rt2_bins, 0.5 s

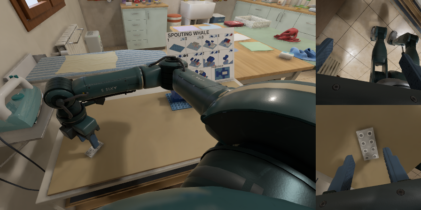R 446 -85 890, 1 0 -100, -95 -30 -1, 47. L 300 282 1125, 0 0 -100, 0 -100 0, 110. Base. Head -45 43. Camera 88 -59 1308, 52 -52 -68, -71 -71 0

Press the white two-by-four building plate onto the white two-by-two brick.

0 128 127 97 128 128 126 164 128 128 128 128 128 128 0 128 128 128 128 128
